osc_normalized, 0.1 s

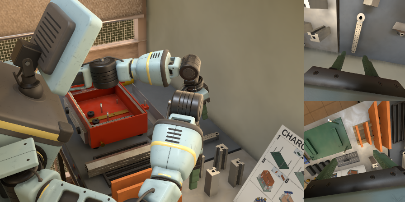R 477 -319 242, 0 0 -100, 0 100 0, 110. L 723 29 158, 28 1 -96, -5 100 -1, 51. Base. Camera 107 -1007 943, 32 79 -53, 93 -37 0

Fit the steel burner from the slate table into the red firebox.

[0.000, 0.000, 0.000, 0.000, 0.000, 0.000, -1.00, 0.001, -0.002, -0.018, 0.000, 0.000, 0.000, 0.07, 0.000, 0.000, 0.000]
